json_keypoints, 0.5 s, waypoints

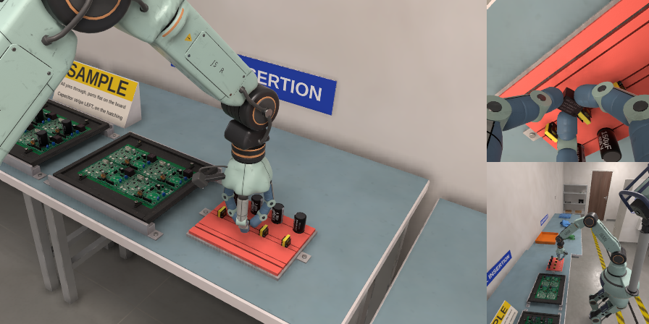R 483 -162 73, 0 -2 -100, 93 37 -1, 13, tips 0 -13 145, 14 7 146, -13 7 146. Base. Camera -161 -539 682, 72 44 -54, 54 -84 4
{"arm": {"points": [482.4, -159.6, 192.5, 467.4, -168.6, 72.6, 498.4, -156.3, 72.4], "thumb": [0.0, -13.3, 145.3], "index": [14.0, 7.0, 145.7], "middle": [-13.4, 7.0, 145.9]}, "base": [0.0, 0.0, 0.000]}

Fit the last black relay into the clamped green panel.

{"arm": {"points": [501.7, -31.2, 191.8, 496.3, -45.1, 72.3, 507.7, -28.7, 71.6], "thumb": [0.0, -11.3, 144.3], "index": [7.1, 4.8, 142.6], "middle": [-6.5, 3.9, 142.6]}, "base": [-0.1, 0.0, 0.000]}
